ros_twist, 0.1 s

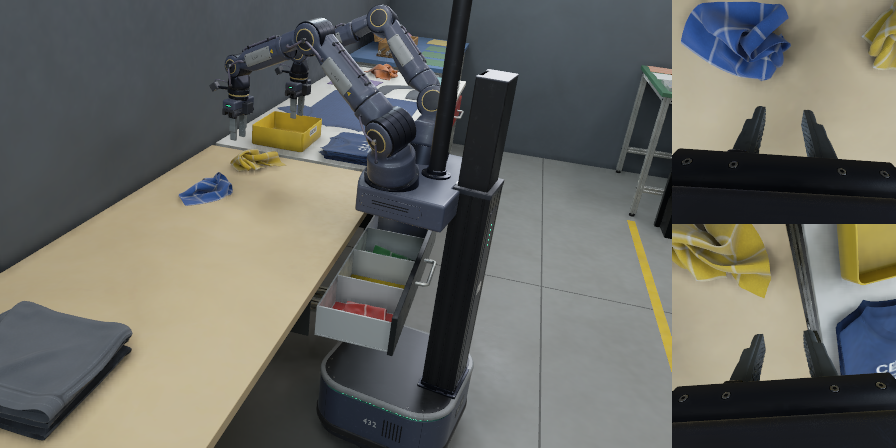R 585 -219 992, 0 0 -100, 0 -100 0, 42. L 605 132 992, 0 0 -100, 0 -100 0, 39. Base. Camera -523 1822 1633, 37 -83 -42, -89 -44 8

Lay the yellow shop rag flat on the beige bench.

right_twist: {linear: {x: 0.000, y: 0.000, z: 0.000}, angular: {x: 0.00, y: 0.00, z: 0.00}}
right_gripper: {position: 0.042}
left_twist: {linear: {x: 0.000, y: 0.000, z: 0.000}, angular: {x: 0.00, y: 0.00, z: 0.00}}
left_gripper: {position: 0.039}
cmd_vel: {linear: {x: 0.006, y: -0.016}, angular: {z: -0.12}}
